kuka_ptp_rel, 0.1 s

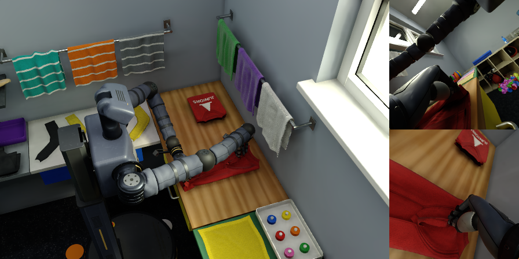R joints 84 -9 -104 24 116 -68 -56, 648 32 839, -3 -30 -95, 10 95 -31, 0, tips 17 40 125, 22 52 126, 6 49 126, -13 47 122, -28 49 109. L joints 66 44 -117 112 44 32 6, 335 -33 844, 4 -81 -58, -2 58 -81, 0, tips 12 -51 122, 21 -48 125, 3 -53 127, -12 -47 122, -28 -49 110. Torso joints 651. Base. Camera 30 -1132 2397, 21 65 -73, 95 -32 -1

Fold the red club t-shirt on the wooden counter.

R: PTP_REL {A1 -0.01, A2 -0.06, A3 0.00, A4 -0.10, A5 0.00, A6 -0.02, A7 -0.03}
R: GRIP(0.3)
R: SET_thumb({thumb_x -2.0, thumb_y -11.0, thumb_z 9.0})
R: SET_index({index_x 1.3, index_y 8.4, index_z 5.3})
R: SET_middle({middle_x -0.5, middle_y 6.3, middle_z 3.0})
R: SET_ring({ring_x 0.0, ring_y 5.1, ring_z 0.0})
R: SET_little({little_x -1.1, little_y 5.0, little_z 1.0})
L: SET_thumb({thumb_x -2.0, thumb_y 12.0, thumb_z 8.0})
L: SET_index({index_x 0.9, index_y -8.8, index_z 4.7})
L: SET_middle({middle_x -0.3, middle_y -6.7, middle_z 2.9})
L: SET_ring({ring_x 0.0, ring_y -3.5, ring_z 0.1})
L: SET_little({little_x -1.9, little_y -3.2, little_z 0.1})
